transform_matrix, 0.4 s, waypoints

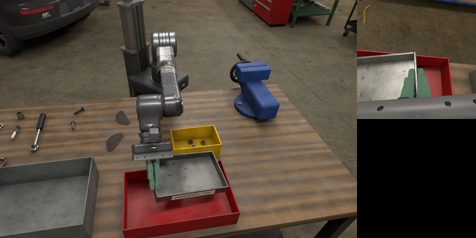R 619 -718 143, 48 -53 -70, -62 -77 16, 4. Camera 911 -994 738, -45 61 -66, 81 59 0
matrix: 0.628 -0.615 0.477 0.619 -0.356 -0.772 -0.527 -0.718 0.693 0.161 -0.703 0.143; gripper: 0.004

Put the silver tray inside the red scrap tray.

matrix: 0.508 -0.651 0.564 0.613 -0.437 -0.759 -0.482 -0.740 0.742 -0.002 -0.670 0.096; gripper: 0.000
